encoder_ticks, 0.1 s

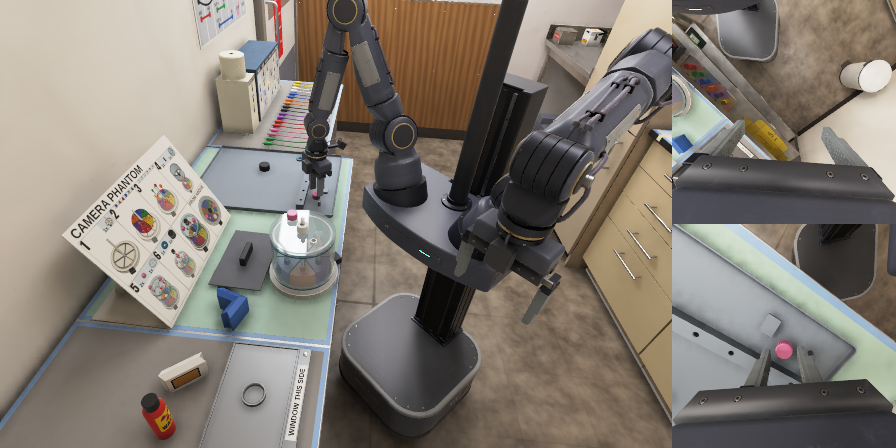R joints 19 13 -32 140 -24 14 -20, 203 -372 39, 0 0 -100, 13 99 0, 37. L joints -17 5 -23 94 -18 80 -3, 397 323 307, 0 0 -100, 0 100 0, 110. Torso joints 574. Base. Camera 854 459 758, -52 -58 -63, -76 64 4
2262,2201,1680,3642,1779,2213,1823,37,1850,2107,1784,3114,1840,2959,2017,110,574,0,0,2048

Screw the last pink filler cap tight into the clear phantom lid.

2294,2249,1697,3642,1793,2162,1809,37,1850,2106,1784,3114,1840,2959,2017,110,574,0,0,2048
